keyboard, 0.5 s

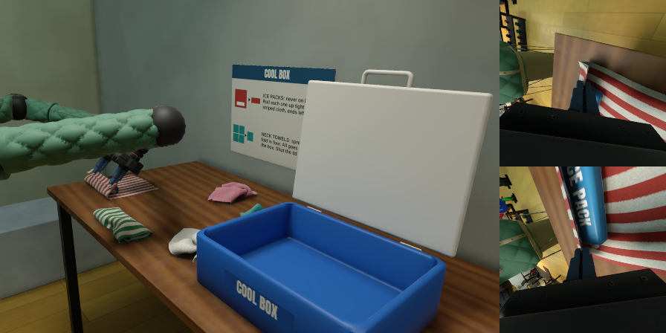R -516 470 1384, -50 75 -43, 56 66 49, 2. L -634 469 1521, -49 75 -44, 57 66 49, 3. Camera 525, 1 27 96, 100 -3 0

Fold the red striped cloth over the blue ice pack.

R> d14 f5 w13 k3 j3 z15 L> d15 f4 w12 k2 j3 z6
